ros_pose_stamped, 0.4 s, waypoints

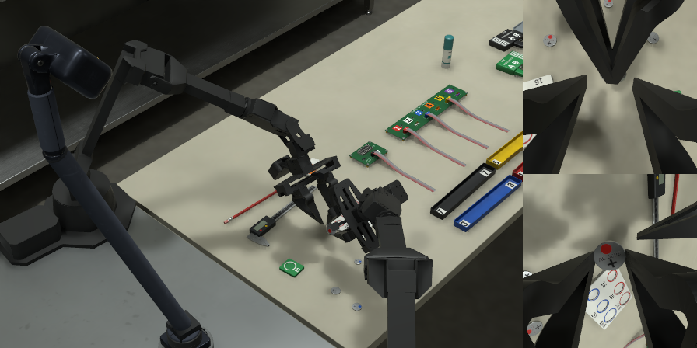R 423 60 883, 0 64 -77, 2 77 64, 24. L 422 89 898, -1 -62 -79, -100 0 1, 36. Camera -507 -903 2132, 47 61 -64, 78 -63 -3
right_pose: {position: {x: 0.4234, y: 0.0605, z: 0.8825}, orientation: {x: -0.008, y: -0.941, z: -0.338, w: 0.003}}
right_gripper: {position: 0.0236}
left_pose: {position: {x: 0.4222, y: 0.0892, z: 0.8982}, orientation: {x: 0.671, y: -0.665, z: 0.227, w: 0.235}}
left_gripper: {position: 0.0360}

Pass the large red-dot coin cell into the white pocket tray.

right_pose: {position: {x: 0.4234, y: 0.0605, z: 0.8826}, orientation: {x: -0.008, y: -0.941, z: -0.339, w: 0.003}}
right_gripper: {position: 0.0203}
left_pose: {position: {x: 0.4195, y: 0.0761, z: 0.8822}, orientation: {x: 0.671, y: -0.666, z: 0.225, w: 0.236}}
left_gripper: {position: 0.0365}
